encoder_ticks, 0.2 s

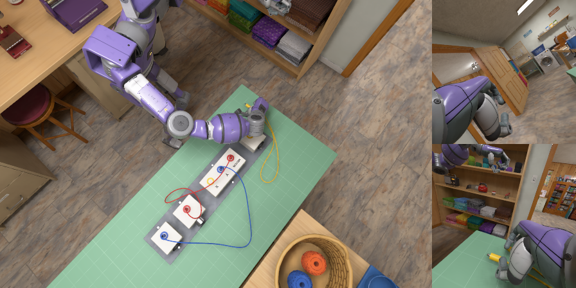R joints 94 26 -81 57 126 -64 -50, 548 -28 22, -34 27 -90, 34 93 15, 10, tips 18 29 107, 17 65 108, 7 43 74, -10 40 66. L joints 38 65 2 127 39 -60 37, 536 327 227, 53 0 -85, -85 0 -53, 10, tips 17 -29 106, 18 -65 108, 7 -44 74, -10 -40 66. Torso joints 446. Base. Camera 593 -582 1066, -12 29 -95, 93 36 -1
3119,2342,1122,2697,3487,1323,1482,10,18,29,107,17,65,108,7,43,74,-10,40,66,2482,2782,2070,3489,2493,1365,2471,10,17,-29,106,18,-65,108,7,-44,74,-10,-40,66,446,0,0,2048

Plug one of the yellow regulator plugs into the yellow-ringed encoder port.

3085,2360,1139,2729,3498,1350,1458,10,18,28,107,18,65,108,7,43,74,-10,40,65,2484,2782,2069,3489,2492,1365,2471,10,17,-29,106,18,-65,107,7,-44,74,-10,-40,66,446,0,0,2048
